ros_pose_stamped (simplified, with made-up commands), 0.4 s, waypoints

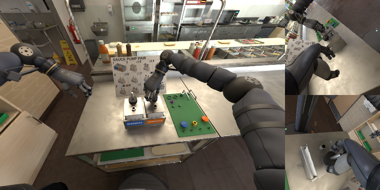R 515 -37 166, 0 0 -100, -77 64 0, 45, tips 14 16 125, 24 76 126, 6 76 125, -10 41 66, -21 39 59. L 441 322 232, -1 0 -100, -10 100 0, 44, tips 15 -17 124, 23 -76 126, 6 -77 125, -10 -40 66, -21 -39 59. Base. Camera 131 5 562, 71 4 -71, 5 -100 0
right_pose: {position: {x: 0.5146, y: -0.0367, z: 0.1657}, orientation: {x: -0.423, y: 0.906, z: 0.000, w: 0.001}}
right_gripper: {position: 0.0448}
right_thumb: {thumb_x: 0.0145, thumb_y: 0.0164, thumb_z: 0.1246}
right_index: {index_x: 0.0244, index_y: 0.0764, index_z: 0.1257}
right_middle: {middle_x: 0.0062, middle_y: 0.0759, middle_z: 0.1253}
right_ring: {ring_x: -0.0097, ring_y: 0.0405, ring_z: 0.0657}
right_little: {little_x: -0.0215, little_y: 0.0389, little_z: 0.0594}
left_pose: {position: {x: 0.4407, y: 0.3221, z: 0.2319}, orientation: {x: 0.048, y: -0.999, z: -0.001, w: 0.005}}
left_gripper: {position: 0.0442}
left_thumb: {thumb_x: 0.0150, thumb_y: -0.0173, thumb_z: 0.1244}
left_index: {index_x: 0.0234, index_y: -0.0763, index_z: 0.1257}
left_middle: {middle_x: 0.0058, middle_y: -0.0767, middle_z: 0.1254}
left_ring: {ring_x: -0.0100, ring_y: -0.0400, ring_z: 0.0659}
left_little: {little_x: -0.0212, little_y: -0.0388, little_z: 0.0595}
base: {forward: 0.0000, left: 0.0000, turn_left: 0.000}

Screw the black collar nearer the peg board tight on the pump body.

right_pose: {position: {x: 0.5138, y: -0.0377, z: 0.1658}, orientation: {x: -0.124, y: 0.992, z: -0.001, w: 0.000}}
right_gripper: {position: 0.0263}
right_thumb: {thumb_x: 0.0178, thumb_y: 0.0466, thumb_z: 0.1165}
right_index: {index_x: 0.0221, index_y: 0.0599, index_z: 0.1225}
right_middle: {middle_x: 0.0053, middle_y: 0.0603, middle_z: 0.1208}
right_ring: {ring_x: -0.0097, ring_y: 0.0405, ring_z: 0.0607}
right_little: {little_x: -0.0204, little_y: 0.0395, little_z: 0.0556}
left_pose: {position: {x: 0.4410, y: 0.3215, z: 0.2317}, orientation: {x: 0.048, y: -0.999, z: -0.001, w: 0.005}}
left_gripper: {position: 0.0441}
left_thumb: {thumb_x: 0.0150, thumb_y: -0.0167, thumb_z: 0.1244}
left_index: {index_x: 0.0234, index_y: -0.0764, index_z: 0.1257}
left_middle: {middle_x: 0.0058, middle_y: -0.0775, middle_z: 0.1254}
left_ring: {ring_x: -0.0101, ring_y: -0.0402, ring_z: 0.0655}
left_little: {little_x: -0.0215, little_y: -0.0395, little_z: 0.0587}
